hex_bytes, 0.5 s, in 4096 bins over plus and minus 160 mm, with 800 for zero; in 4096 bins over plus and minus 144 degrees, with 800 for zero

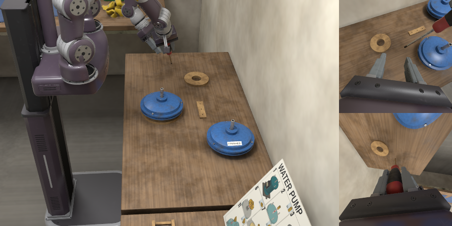R 10 816 1513, 13 85 51, -94 28 -22, 31. L -20 885 1646, 65 72 -25, -46 11 -88, 48. Base. Camera 1080, 1 61 79, 100 -2 0

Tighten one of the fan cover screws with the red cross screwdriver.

8C7A037F07198684E5FC26AB80883783381476C7C3800800800
